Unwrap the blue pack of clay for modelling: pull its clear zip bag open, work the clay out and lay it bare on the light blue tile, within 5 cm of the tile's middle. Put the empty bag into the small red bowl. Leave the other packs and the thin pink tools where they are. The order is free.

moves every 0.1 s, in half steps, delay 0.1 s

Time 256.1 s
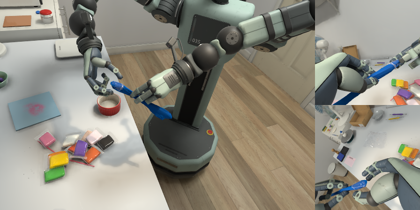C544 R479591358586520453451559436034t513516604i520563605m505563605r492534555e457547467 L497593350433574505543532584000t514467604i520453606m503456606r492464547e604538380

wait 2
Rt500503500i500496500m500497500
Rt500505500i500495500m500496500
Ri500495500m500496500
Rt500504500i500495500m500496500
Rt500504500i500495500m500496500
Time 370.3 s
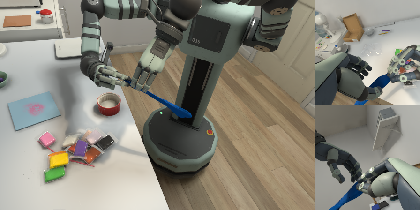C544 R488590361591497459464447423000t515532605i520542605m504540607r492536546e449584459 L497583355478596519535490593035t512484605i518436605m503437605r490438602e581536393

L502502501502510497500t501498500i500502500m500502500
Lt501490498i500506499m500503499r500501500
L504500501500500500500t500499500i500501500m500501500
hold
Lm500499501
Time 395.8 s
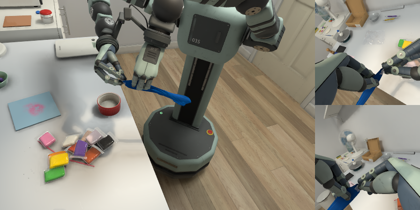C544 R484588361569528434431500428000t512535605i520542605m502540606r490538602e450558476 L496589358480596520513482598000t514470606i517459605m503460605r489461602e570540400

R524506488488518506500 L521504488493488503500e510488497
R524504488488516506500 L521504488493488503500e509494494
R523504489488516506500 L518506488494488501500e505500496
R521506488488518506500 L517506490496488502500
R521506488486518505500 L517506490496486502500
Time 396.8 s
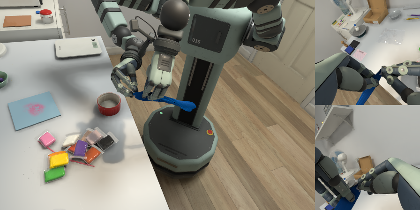C544 R493592353543517412414479454000t512535605i520542605m502540606r490538602e455562454 L503592351474596506492491599000t514470606i517459605m503460605r489461602e575537396

R522508486488518503500 L518506488495488504500e506496499
R522510486488516503500e555510407 L520506490495488504500e503496502
R518508488488514503500e573496405 L517504490498488503500e503498500
R520514490492512501500e603462404 L513504492498490503500e501504496
R516506492492512501500e628432417 L512504494496492502500
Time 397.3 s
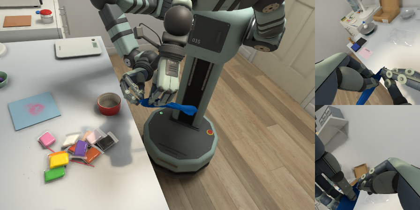C544 R498594349530510405409472469000t512535605i520542605m502540606r490538602e472559430 L507594347471596500481494598000t514470606i517459605m503460605r489461602e577536396

R507496497492508501500e593450453
R503492502
R499496504498502499500 L500498503
hold
hold
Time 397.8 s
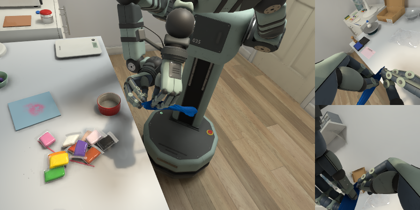C544 R498594348525506403408470474000t512535605i520542605m502540606r490538602e484553425 L508595346470595498479496598000t514469606i517459605m503460605r489461602e577536396

R505500504
hold
hold
hold
hold
R503498507
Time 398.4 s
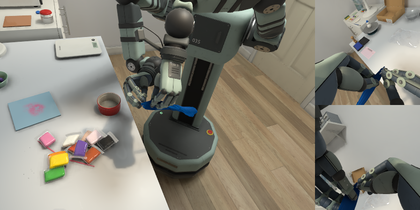C544 R499594348525506403408470474000t512535605i520542605m502540606r490538602e485552424 L508595346470595498479496598000t514469606i517459605m503460605r489461602e577536396

R501498508
Re506490502
hold
R504500505
hold
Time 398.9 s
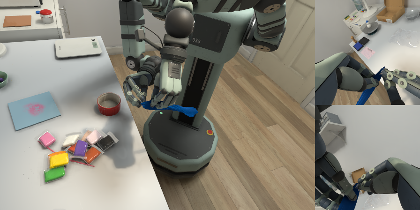C544 R498594349525506403408470474000t512535605i520542605m502540606r490538602e487550424 L508595346470595498479496598000t514470606i517459605m503460605r489461602e577536396

R502500504
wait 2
R503500507
R501500508e499496504
Re495496506
R503498507
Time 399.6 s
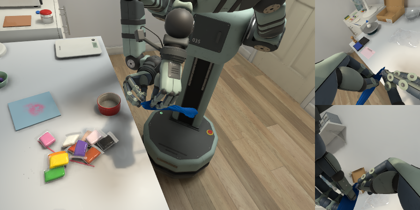C544 R498594349525506403408470474000t512535605i520542605m502540606r490538602e488548425 L508595346470595498479496598000t514470606i517459605m503460605r489461602e577536396

hold
R502500504
hold
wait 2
R503498507
R501498508e499496504
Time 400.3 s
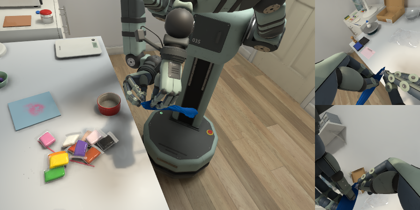C544 R498594350526506403408470474000t512535605i520542605m502540606r490538602e489547425 L508595346470595498479496598000t514470606i517459605m503460605r489461602e577536396

Re496496505
hold
R502500504
hold
hold
hold
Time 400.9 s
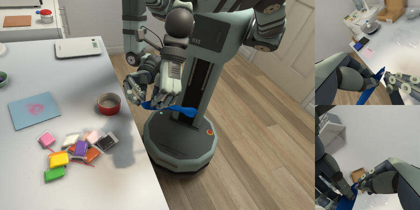C544 R498594350525506403408470474000t512535605i520542605m502540606r490538602e490546425 L508595346470595498479496598000t514470606i517459605m503460605r489461602e577536396

hold
R502500504
R501500506
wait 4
R504500505
R505502506e502500501
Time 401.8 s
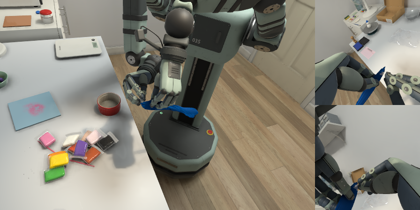C544 R498594351525506403408470474000t512535605i520542605m502540606r490538602e491546425 L508595346470595498479496598000t514470606i517459605m503460605r489461602e577536396

R507502507e502498501
R505502506e502498501
R504502505
hold
hold
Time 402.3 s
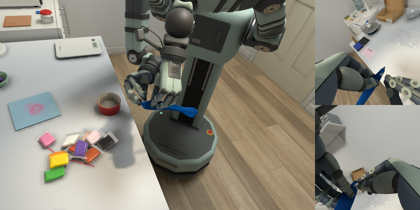C544 R499594351526506403408470474000t512536605i520542605m502540606r490538602e493544425 L508595346470595498479496598000t514470606i517459605m503460605r489461602e577536396

hold
R504500505
R505502506
R505502506
R505500506
R504500505
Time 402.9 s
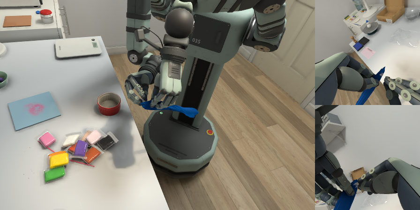C544 R500595352526506403408470474000t512536605i520542605m502540606r490538602e495544424 L508595346470595498479496598000t514470606i517459605m503460605r489461602e577536396

hold
hold
R502500504
R504500505
R504500508
R504500508
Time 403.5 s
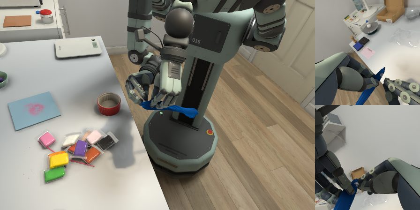C544 R500595352526506403408470474000t512536605i520542605m502540606r490538602e497543424 L508595346470595498479496598000t514470606i517459605m503460605r489461602e577536396

hold
Lt502471487
hold
hold
R501500506
hold
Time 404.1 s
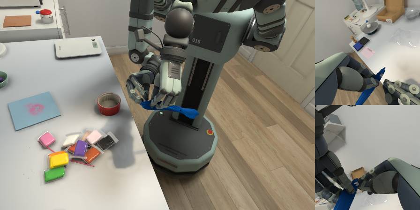C544 R500595353526506403408470474000t512536605i520542605m502540606r490538602e498543423 L508595346470596498479496598000t514470606i517459605m503460605r489461603e577536396

R503498507
R501498508
hold
hold
hold
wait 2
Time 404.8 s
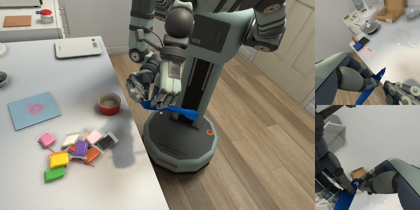C544 R500595353526506404408470474000t512536605i520542605m502540606r490538602e499542423 L508595346470596498479496598000t514470606i517459605m503459605r489461603e577536396

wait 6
R501500506
R500500507
R500498507
Ri497491496
hold
hold
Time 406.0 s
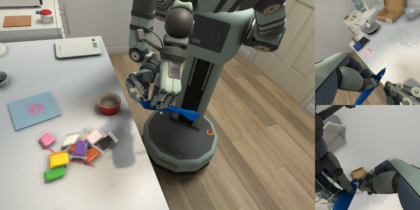C544 R500595354526506404408470474000t511535605i518542606m502540606r490538602e500542423 L508595346470596498479496598000t514470606i517460605m503459605r489460603e577536396

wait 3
R500498507
hold
R500498507
hold
R500500507
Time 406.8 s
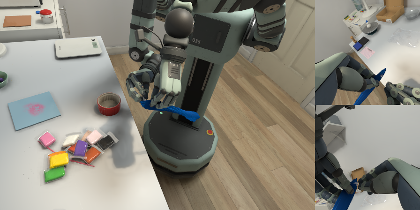C544 R500595354526505404408470474000t511535605i518542606m502540606r490538602e501542423 L508595347470596498479496598000t514470606i517460605m503459605r489460603e577536396

hold
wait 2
R500498507
hold
R500500507
R500500507m502494497
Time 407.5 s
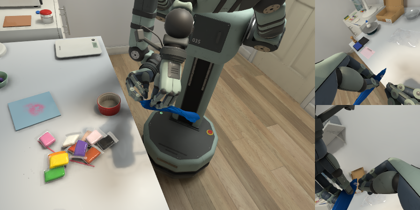C544 R500595355526505404408470474000t511535605i518543606m502540606r490538602e502541423 L508595347470596498479496598000t514471606i517460605m503459605r489460603e577536396

hold
hold
hold
R500500507
hold
R501498508
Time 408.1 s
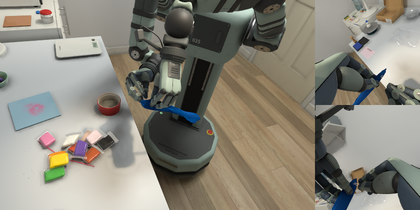C544 R500595355526505404408470474000t511535605i518543606m502540607r490538602e502541423 L508595347470596498479496598000t513471606i517460605m503459605r489460603e577536396

R500498510
hold
hold
hold
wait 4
R500500507
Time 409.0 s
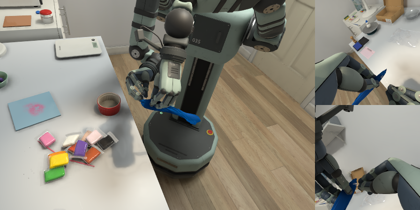C544 R500595356526505404408470474000t511535605i518543606m502540607r490538602e503541423 L508595347470596498479496598000t513471606i517461605m503459605r489459603e577536396

R499500509
Lr501505498
R500498507
hold
hold
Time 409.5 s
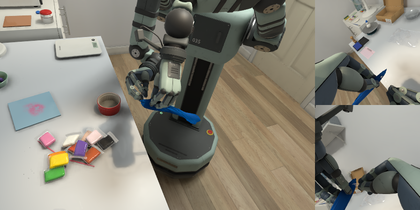C544 R500595356526505404408470474000t511535605i518543606m502541607r490538602e504540423 L508595347470596498479496598000t513471606i517461604m503460605r489461603e577536396

hold
R500498507
hold
R499498509
R499500509
R499500509
hold
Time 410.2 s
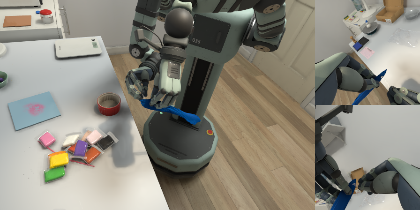C544 R500595357526505404408470474000t511535605i518543606m502541607r490538602e506540423 L508595347470596498479496598000t513472606i517461604m503460605r489460603e577536396

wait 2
R500498507
R499498509
R500500510
R500500510
R499498509
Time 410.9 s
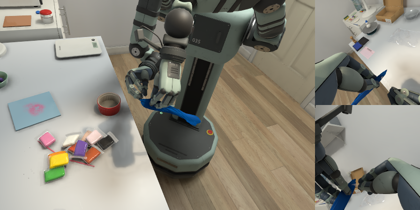C544 R500595357526505404408470474000t511535605i518543606m502541607r490538602e507540423 L508595347470596498479495598000t513472606i517462604m503460605r489460603e577536396

hold
hold
R499500509
hold
R499498509
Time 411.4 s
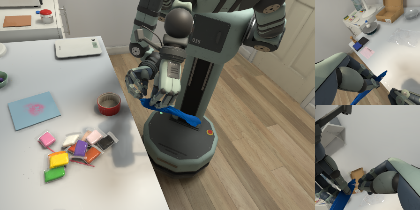C544 R499595358526505404408470474000t511535605i518543606m502541607r490538602e507540423 L507595347470596498479495598000t513472606i517462604m503460605r489460603e577536396

R497498510
hold
hold
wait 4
Lt503465484i498514493m501506496r502505497
Lt504464483m501507496
